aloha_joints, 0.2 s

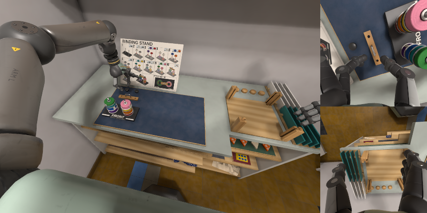R joints -20 129 12 96 -73 35 23, 473 -504 240, 0 0 -100, 0 100 0, 126, tips 0 -75 145, 23 74 147, 0 74 147, -23 74 147. L joints 107 32 -126 57 -75 38 90, 640 336 108, -8 -18 -98, -91 41 0, 28, tips 0 24 145, 23 -103 129, 0 -22 147, -23 -102 130. Torso joints 673. Base. Head 12 50. Camera 131 15 595, 63 13 -77, 20 -98 0
[1.869, 0.565, -2.205, 0.999, -1.305, 0.662, 1.567, 0.23, 0.000, 0.024, 0.145, 0.023, -0.103, 0.129, 0.000, -0.022, 0.147, -0.023, -0.102, 0.130, -0.348, 2.255, 0.215, 1.681, -1.269, 0.608, 0.404, 1.00, 0.000, -0.075, 0.145, 0.023, 0.074, 0.147, 0.000, 0.074, 0.147, -0.023, 0.074, 0.147, 0.673, 0.000, 0.000, 0.000, 0.201, 0.873]

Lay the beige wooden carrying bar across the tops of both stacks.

[1.829, 0.652, -2.084, 1.093, -1.283, 0.523, 1.885, 0.23, 0.000, 0.024, 0.145, 0.023, -0.103, 0.129, 0.000, -0.022, 0.147, -0.023, -0.103, 0.129, -0.349, 2.255, 0.215, 1.681, -1.268, 0.607, 0.404, 1.00, 0.000, -0.075, 0.145, 0.023, 0.074, 0.147, 0.000, 0.074, 0.147, -0.023, 0.074, 0.147, 0.674, 0.000, 0.000, 0.000, 0.199, 0.873]
